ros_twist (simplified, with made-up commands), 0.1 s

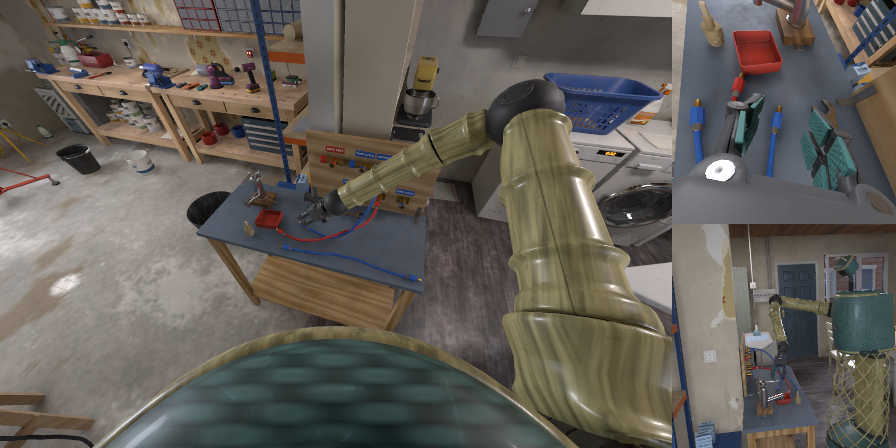R 767 115 954, 45 51 -73, 76 -66 1, 60. Head 0 49. Camera 130 -1 1623, 66 0 -75, 0 -100 0

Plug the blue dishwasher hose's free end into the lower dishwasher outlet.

twist: {linear: {x: 0.001, y: 0.037, z: -0.030}, angular: {x: 0.02, y: 0.04, z: 0.09}}
gripper: {position: 0.060}
head: {pan: 0.00, tilt: 0.00}
